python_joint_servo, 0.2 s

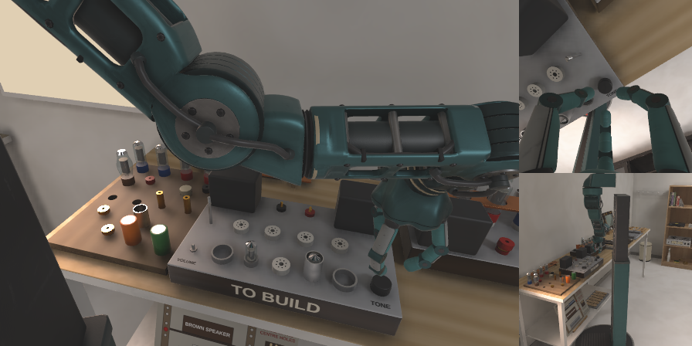R joints 103 36 56 40 -99 82, 40 -482 139, 0 0 -100, -100 3 -1, 39, tips 0 -28 152, 24 14 152, -24 14 152. Torso joints 815. Base. Camera -251 -203 497, 83 -19 -52, -21 -98 2
arm.servo_j([1.801, 0.628, 0.982, 0.697, -1.727, 1.438])
arm.gripper.move(0.039)
arm.move_thumb(0.000, -0.028, 0.152)
arm.move_index(0.024, 0.014, 0.152)
arm.move_middle(-0.024, 0.014, 0.152)
torso.move(0.815)
base.move(0.000, 0.000, 0.000)

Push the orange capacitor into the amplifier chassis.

arm.servo_j([1.801, 0.634, 0.928, 0.693, -1.690, 1.407])
arm.move_index(0.024, 0.014, 0.153)
arm.move_middle(-0.023, 0.013, 0.152)
torso.move(0.839)
